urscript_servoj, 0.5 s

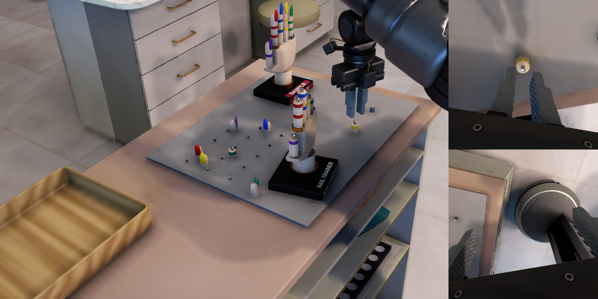R joints 132 34 -110 131 -70 29 -131, 400 -220 261, 0 0 -100, -68 -73 0, 110. L joints 109 7 -124 109 -54 9 3, 466 85 71, 0 0 -100, -10 -100 0, 18. Torso joints 742. Camera -331 851 708, 74 -38 -56, -51 -86 -8
servoj([2.3071, 0.5967, -1.9248, 2.2945, -1.2271, 0.5006, -2.2883]) # right
rq_move(0) # right
servoj([1.9065, 0.1212, -2.1692, 1.9003, -0.9464, 0.1507, 0.0543]) # left
rq_move(214) # left
set_torso([0.742])

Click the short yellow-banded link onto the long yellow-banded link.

servoj([1.8615, 0.1138, -2.1868, 1.8815, -0.9365, 0.1118, 0.0441]) # left
